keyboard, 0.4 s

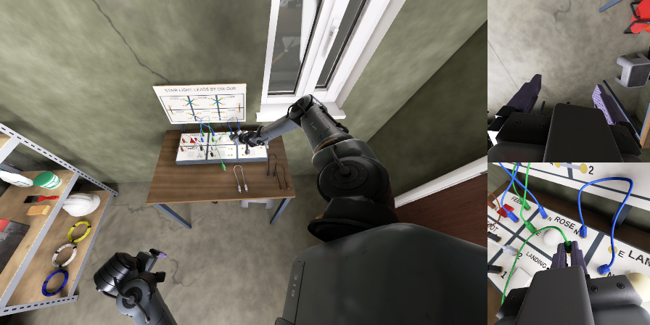R -73 783 697, -55 59 59, 73 0 68, 12. L -332 718 -8, 0 100 0, 36 0 93, 94. Base. Head -69 57. Camera 1668, 0 84 54, 100 0 0

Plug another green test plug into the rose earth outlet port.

R> f11 w1 e1 x12
